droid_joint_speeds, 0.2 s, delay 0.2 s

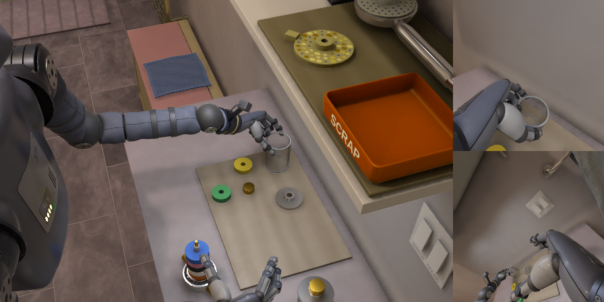R joints -9 28 -5 133 64 -43 60, 428 -85 348, 9 99 -14, 99 -11 -12, 96, tips 15 -12 123, 21 106 124, 4 106 125, -13 107 122, -28 104 102. L joints 2 29 2 83 7 -34 85, 587 449 96, 63 -32 -71, -45 -89 0, 41, tips 15 -8 125, 15 -85 126, 6 -43 71, -10 -40 62, -21 -39 57. Torso joints 904. Camera 379 -590 1140, 5 70 -72, 100 -9 -2

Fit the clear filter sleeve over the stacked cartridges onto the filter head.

[-0.01, 0.01, 0.01, 0.00, 0.01, 0.01, -0.01, 0.00, 0.000, 0.000, 0.000, 0.000, 0.000, 0.000, 0.000, 0.000, 0.000, 0.000, 0.000, 0.000, 0.000, 0.000, 0.000, -0.36, 0.46, -0.11, 0.60, 0.57, -0.04, -0.14, 0.73, 0.000, 0.000, 0.000, -0.002, 0.005, -0.001, 0.000, 0.000, -0.010, 0.000, -0.002, -0.009, -0.003, -0.003, -0.005, 0.000]
